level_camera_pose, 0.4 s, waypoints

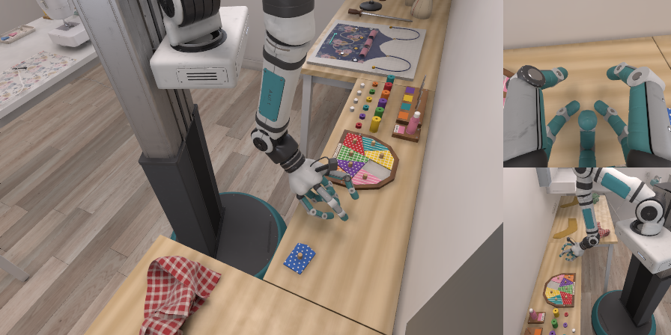R 159 662 458, 62 67 -41, -78 60 -19, 51, tips 0 -59 146, 57 -18 147, 12 16 147, 13 -17 93, -19 -6 146. Base. Camera 714, -6 73 68, 100 8 0
R540665364562567459422560481051t500500500i500500500m500500500r500500500l500500500 B500500500

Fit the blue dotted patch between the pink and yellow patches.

R524665346574567494441561446051i499500500
